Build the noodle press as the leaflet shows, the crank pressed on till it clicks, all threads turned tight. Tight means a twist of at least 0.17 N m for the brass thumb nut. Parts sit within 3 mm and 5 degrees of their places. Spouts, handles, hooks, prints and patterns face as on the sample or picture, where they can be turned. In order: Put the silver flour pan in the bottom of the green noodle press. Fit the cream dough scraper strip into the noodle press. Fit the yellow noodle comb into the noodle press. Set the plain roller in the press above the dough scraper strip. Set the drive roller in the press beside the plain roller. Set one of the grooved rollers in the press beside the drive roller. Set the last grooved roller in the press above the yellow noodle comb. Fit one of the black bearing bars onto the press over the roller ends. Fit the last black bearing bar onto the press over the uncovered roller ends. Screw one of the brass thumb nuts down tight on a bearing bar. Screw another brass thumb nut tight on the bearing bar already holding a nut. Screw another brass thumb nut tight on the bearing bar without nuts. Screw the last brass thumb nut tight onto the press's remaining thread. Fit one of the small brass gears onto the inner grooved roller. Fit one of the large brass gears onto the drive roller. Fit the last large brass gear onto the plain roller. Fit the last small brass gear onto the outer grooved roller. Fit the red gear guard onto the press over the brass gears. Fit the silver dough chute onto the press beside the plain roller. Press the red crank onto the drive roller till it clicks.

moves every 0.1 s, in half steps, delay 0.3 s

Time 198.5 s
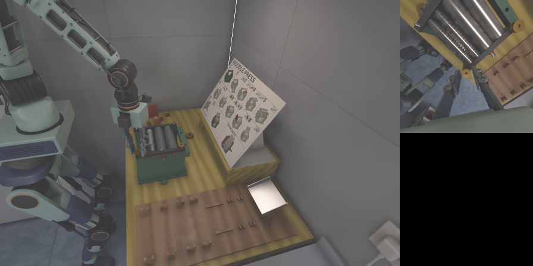C538 R450632391500600499600500496033e386502392

R500500500500444500480
R500500500500490500500
R500500500500536500500
R500500500500572500500
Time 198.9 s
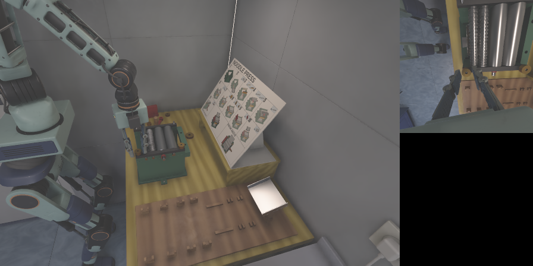C538 R450632391499600499586501551033e386502389

R500500500500594500500
R500500500500602500500
R500500500500602500500
R500500500500602500500
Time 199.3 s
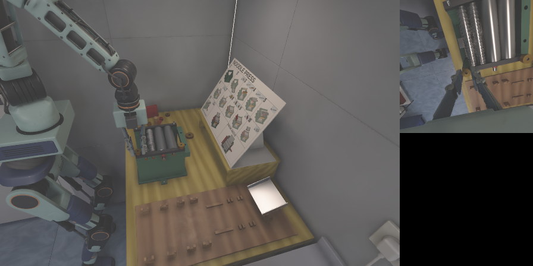C538 R450632391499600499599501511024e386502391

R500500500500604500500
R501500498500604500500
R501500498500604500500
R501500498500604500500e505500508
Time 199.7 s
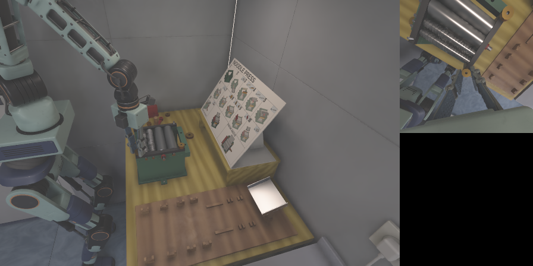C538 R449632391500600500579500439024e387501396

R503500499500602500500
R501500498500602500500
R501500498500602500500
R501500498500604500500
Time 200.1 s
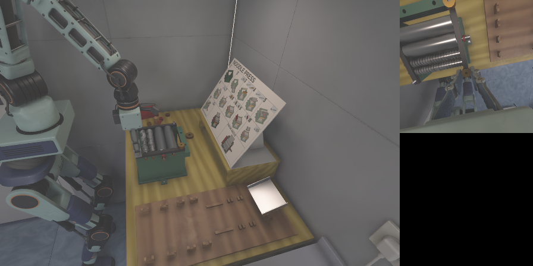C538 R449632391500600500513500401024e387501398

R501500498500604500500
R502500497500602500500
R502500497500604500500
R502500497500604500500
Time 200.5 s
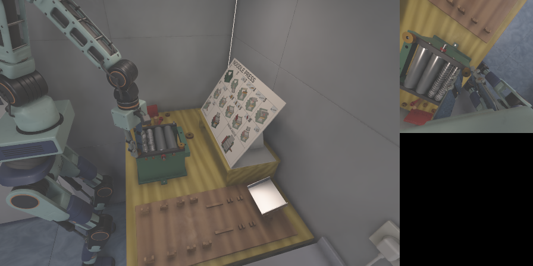C538 R449632391500600500440499420024e388500402

R502500497500604500500
R502500497498602499500e500500507
R499500497498604499500
R499500497500602500500
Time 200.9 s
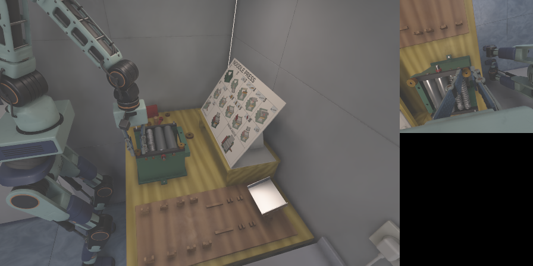C538 R450632391500600500401500485024e389500405

R499500497500604500500
R499500497500604500500
R499500497499604502500
R499500497499602502500
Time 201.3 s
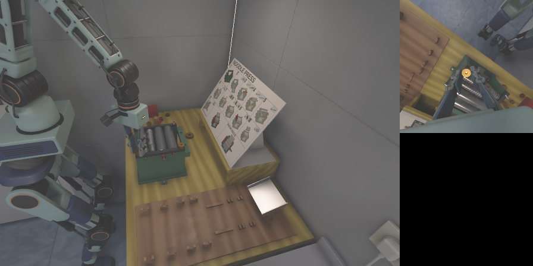C538 R450632391500600500419500559024e389500407

R499500497500600500500
R499500497500582500500
R499500497500558500500
R498500499500532500500
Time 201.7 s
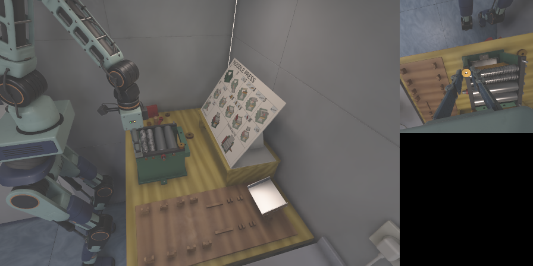C538 R450632391500600500483500598024e390501410

hold
hold
R499500497500478500510
R499500497499452502509
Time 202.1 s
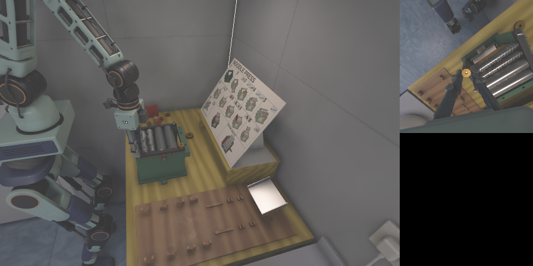C538 R450632391500600500511500599024e390501411

R498500499499426502500
R499500502500408500500
R500500500501398498500e494498480
R500500500500396500500
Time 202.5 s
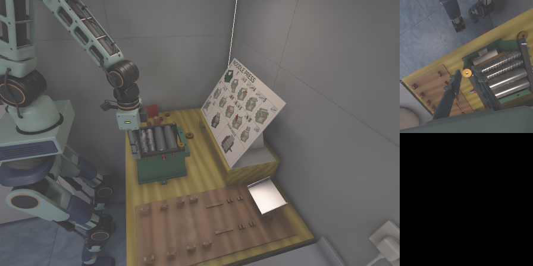C538 R450632391499600500479500598033e390501410

R500500500500396500500
R502500501500398500500
R500500500500398500500
R500500500500396500500
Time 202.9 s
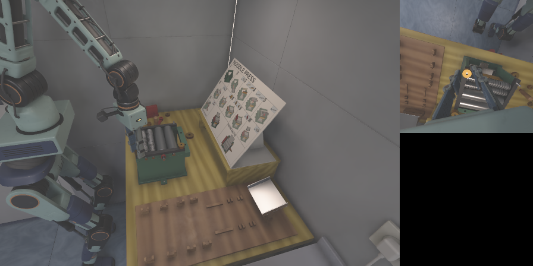C538 R450632391500600500417500555033e389500407

R500500500500396500500
R500500500500396500500
R500500500499398502500
R500500500499398502500
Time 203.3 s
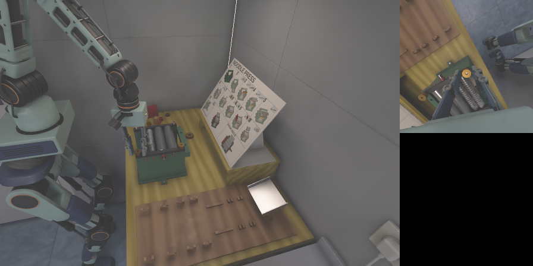C538 R450632391500600500402500481033e389500404

R500500500500396500500
R500500500500396500500
R500500500500396500500e496502479
R500500500500398500500
